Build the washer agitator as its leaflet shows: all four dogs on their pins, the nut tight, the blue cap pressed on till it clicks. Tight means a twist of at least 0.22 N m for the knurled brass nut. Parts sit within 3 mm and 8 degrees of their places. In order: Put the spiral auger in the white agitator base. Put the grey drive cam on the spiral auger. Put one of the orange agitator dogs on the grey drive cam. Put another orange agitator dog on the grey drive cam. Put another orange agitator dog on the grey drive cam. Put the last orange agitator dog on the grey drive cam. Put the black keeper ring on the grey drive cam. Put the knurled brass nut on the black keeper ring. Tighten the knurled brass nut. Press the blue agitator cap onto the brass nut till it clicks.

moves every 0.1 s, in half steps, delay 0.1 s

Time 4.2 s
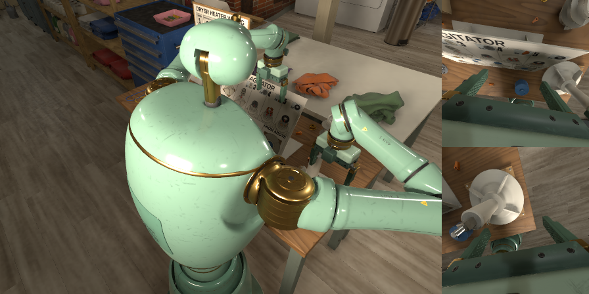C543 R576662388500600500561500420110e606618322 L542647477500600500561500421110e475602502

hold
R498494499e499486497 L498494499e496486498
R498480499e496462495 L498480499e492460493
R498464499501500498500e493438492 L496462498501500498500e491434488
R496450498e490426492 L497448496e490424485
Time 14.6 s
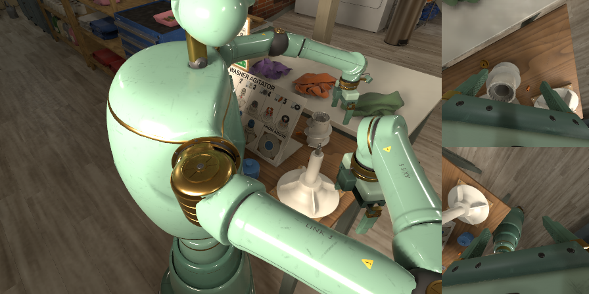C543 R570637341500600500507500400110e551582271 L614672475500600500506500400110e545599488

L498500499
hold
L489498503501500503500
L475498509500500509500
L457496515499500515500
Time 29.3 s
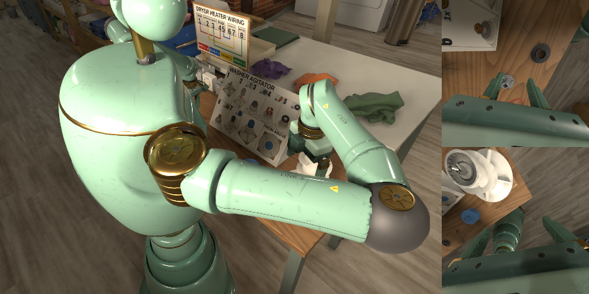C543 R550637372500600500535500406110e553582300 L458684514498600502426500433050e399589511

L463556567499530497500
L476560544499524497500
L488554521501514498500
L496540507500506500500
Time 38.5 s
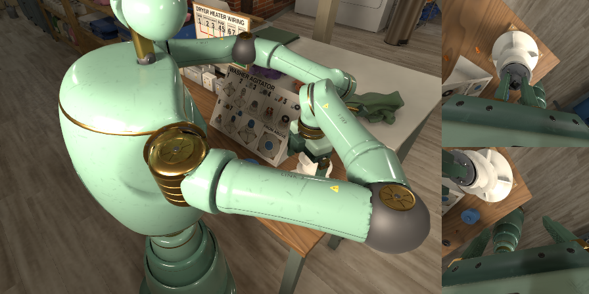C543 R550637372500600500535500406110e553582300 L573652407500600500464500407024e516587451

L498508499
L500508500
L498508499
L498508499
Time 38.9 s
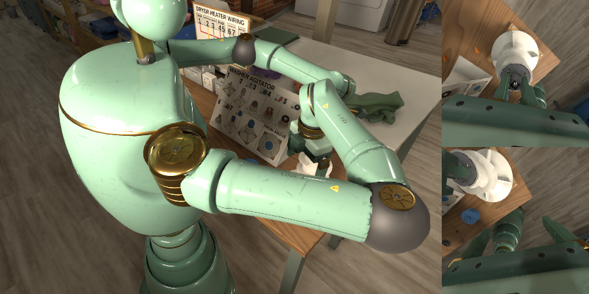C543 R550637372500600500535500406110e553582300 L573654407500600500464500407024e516588451

L498508499
L500508500
L500508500
hold
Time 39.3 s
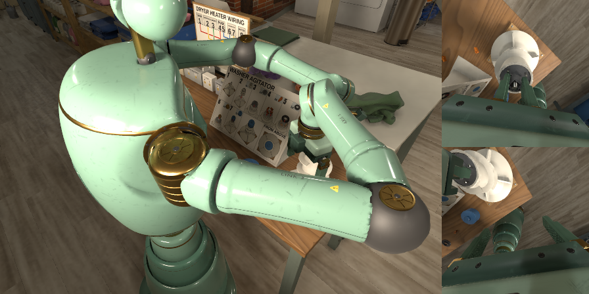C543 R550637372500600500535500406110e553582300 L573655407500600500464500407024e516589450

L498504499
L498500499
hold
hold
hold
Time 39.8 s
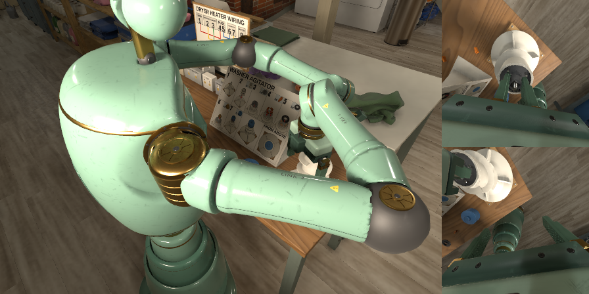C543 R550637372500600500535500406110e553582300 L573656407500600500464500407024e516589450

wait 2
R494492490 L498500499500500500514
R489482478
R484472466
R480466457 L499494502
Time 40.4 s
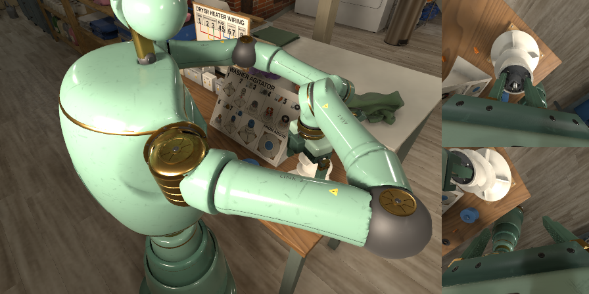C543 R549635370500600500535500406110e552581298 L573656407500600500464500407038e516589450

R477462451 L499478502
R476460448 L496460503500496500500
R477462451 L490440515499480502500
R480466457 L479428534501464503505
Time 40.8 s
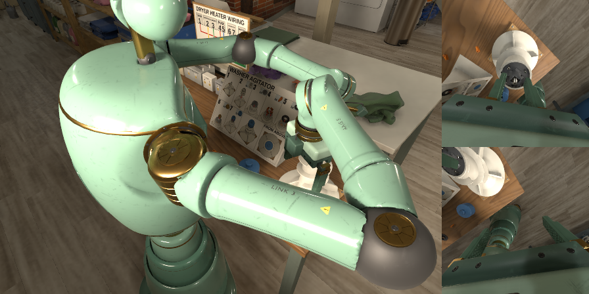C543 R544627359501600501535501406110e546578288 L572650407500600500467500406038e516587451

R485474469 L459432562500450504500
R488482480 L439444585500442504500
R493490492 L427460604499438506500
L421474607501436507500
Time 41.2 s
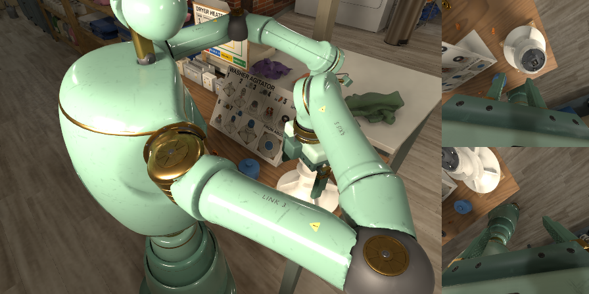C543 R542622353500600501535501406110e541576281 L563637421499600499503499400043e512575466

R498500499 L419484606500436509500
L419490606498436508500
L419496606496438507500
L419500606497436505500
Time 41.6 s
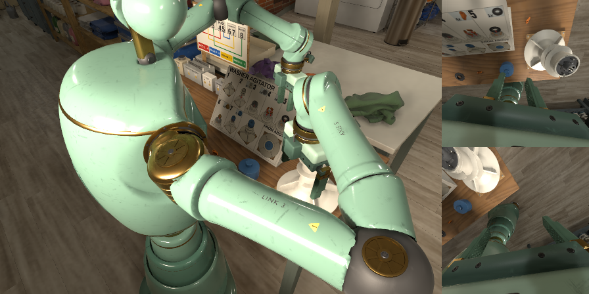C543 R541623353500600500535500406110e540576281 L547634443496600496546499411043e498566489

L418502608497436505500
L419506606496436507500
L420510604496438507500
L422514605497436505500
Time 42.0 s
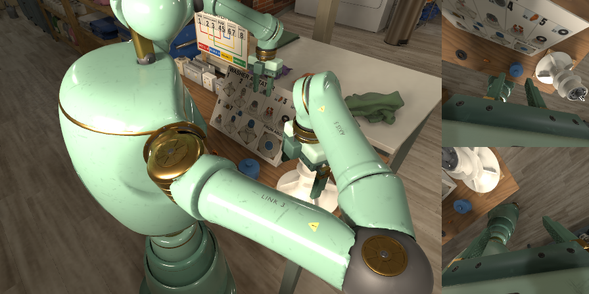C543 R541622353500600500535500406110e540576281 L530635465495600491581499441043e477564507

L422516605495436504500
L423518606495438504500
L425522607496438503500e377550533
L428526606496436503500e380564523
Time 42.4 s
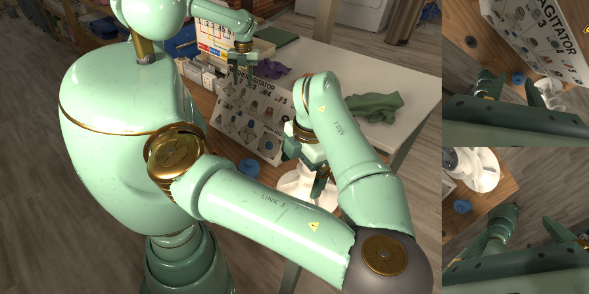C543 R541622353500600500535500406110e541576281 L514638487498599486598499482043e452569518

L428530606495436502500e385568510
L430532607496438500500
L433538609497438501500
L437540611497436501500
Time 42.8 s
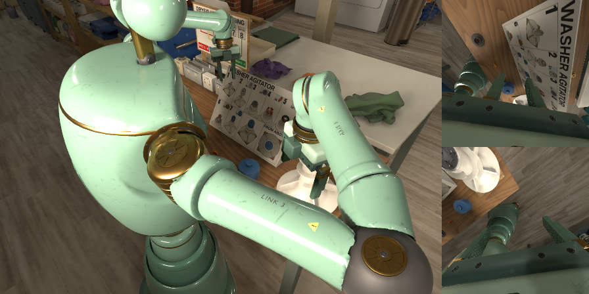C543 R541622353500600500535500406110e541576281 L500644508506598483596499527043e427583521

L439548610496436500500
L442554610496436498500
L449560609498436499500
L457566607498436499500
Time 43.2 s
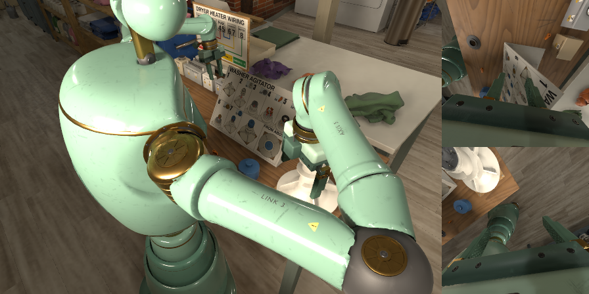C543 R541622353500600500535500406110e541576281 L488654531514598484574500567043e413591518

L470580604499436497500
L483590598499436497500
L503600586500436496500
L526606569502436496500e583504518
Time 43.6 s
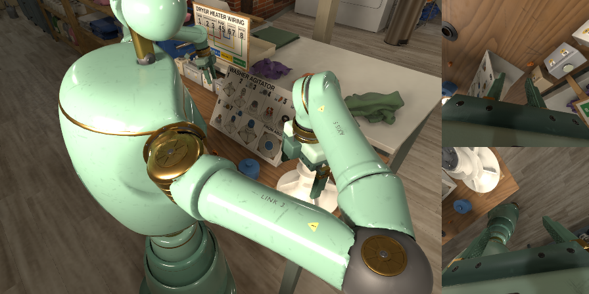C543 R541622353500600500535500406110e541576281 L483671551521597489537502593043e414591518

L548610545502438496500e595520513
L562608520502440496500
L563594502503444495500
L556576494505454496500
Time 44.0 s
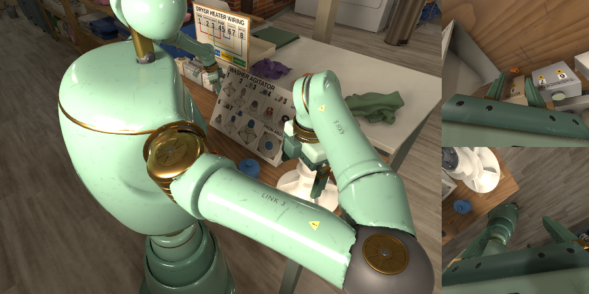C543 R541622353500600500535500406110e540576281 L493694559526597500495502600043e434594521

L535558494504472497500
L513546498503488499500
L502526501
hold
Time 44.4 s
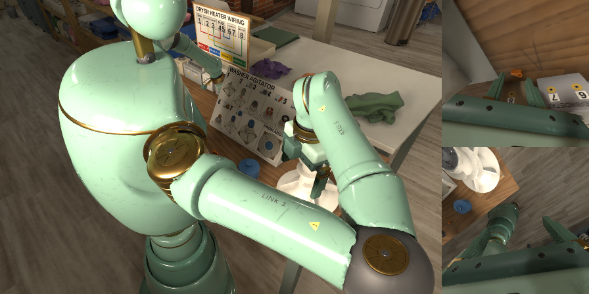C543 R541622353500600500535500406110e541576281 L499705558527596506477501597043e445601520

L500500500
hold
hold
hold
L497510501498498508500
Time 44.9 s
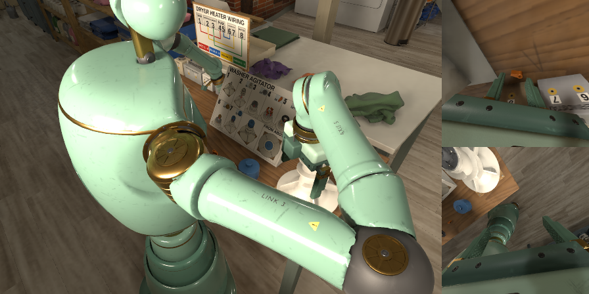C543 R541622353500600500535500406110e540576281 L499706558527596506477500597043e445602520

L495522502496498516500
L497526501498498512500
L500524500499498506500
L498514499
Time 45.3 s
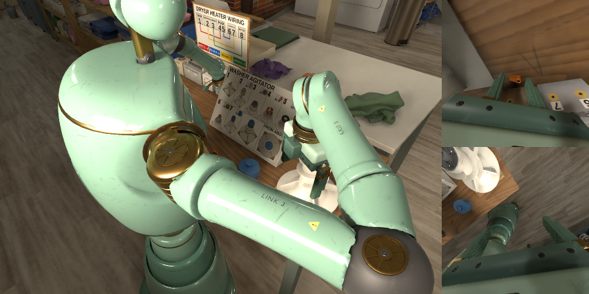C543 R541623353500600500535500406110e540576281 L499709558520598505476500597043e450605519

hold
hold
hold
L500500500500500500460
L500500500500500500460
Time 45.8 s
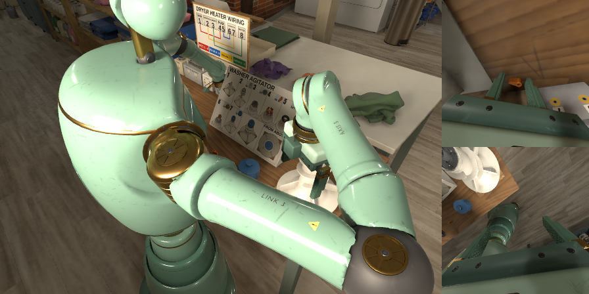C543 R541622353500600500535500406110e540576281 L499711558519598504476500597043e452607518

L500498500500500500466
hold
hold
L498500499
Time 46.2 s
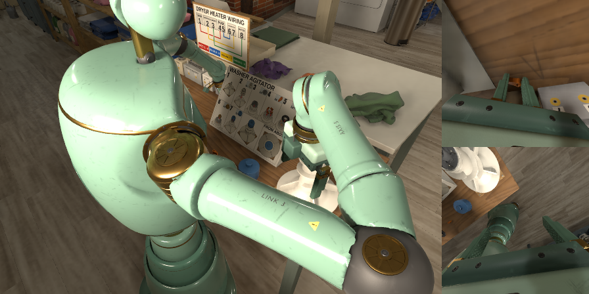C543 R541622353500600500535500406110e540576281 L499711558519598504476500597026e452607518

hold
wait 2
L497480501500502500500
L492462502500506500500
L470444504500516500500
